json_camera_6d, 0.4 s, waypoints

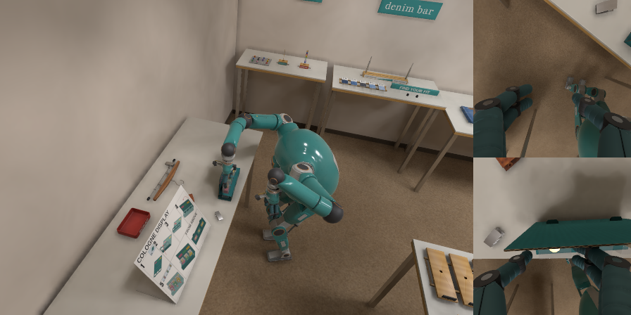R -53 129 1625, -5 72 69, 21 -67 71, 61, tips 0 -39 145, 12 39 147, -12 39 147. L 155 252 1399, -5 74 67, -25 -66 71, 61, tips 0 40 146, 12 -38 147, -12 -38 147. Base. Camera 1307, 6 -74 -67
{"right": {"position": [-0.053, 0.129, 1.625], "rotation": [-0.977, -0.179, 0.117, 0.208, -0.670, 0.713], "gripper": 0.061, "thumb": [0.000, -0.039, 0.145], "index": [0.012, 0.039, 0.147], "middle": [-0.012, 0.039, 0.147]}, "left": {"position": [0.155, 0.252, 1.399], "rotation": [-0.967, 0.132, -0.220, -0.251, -0.660, 0.708], "gripper": 0.061, "thumb": [0.000, 0.040, 0.146], "index": [0.012, -0.038, 0.147], "middle": [-0.012, -0.038, 0.147]}, "base": [0.000, 0.000, 0.000]}

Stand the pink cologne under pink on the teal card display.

{"right": {"position": [-0.007, 0.090, 1.577], "rotation": [-0.976, -0.188, 0.113, 0.212, -0.680, 0.702], "gripper": 0.061, "thumb": [0.000, -0.039, 0.145], "index": [0.012, 0.039, 0.147], "middle": [-0.012, 0.038, 0.147]}, "left": {"position": [0.155, 0.252, 1.398], "rotation": [-0.966, 0.132, -0.220, -0.251, -0.660, 0.708], "gripper": 0.061, "thumb": [0.000, 0.040, 0.146], "index": [0.012, -0.039, 0.147], "middle": [-0.012, -0.039, 0.147]}, "base": [0.000, 0.000, -0.001]}
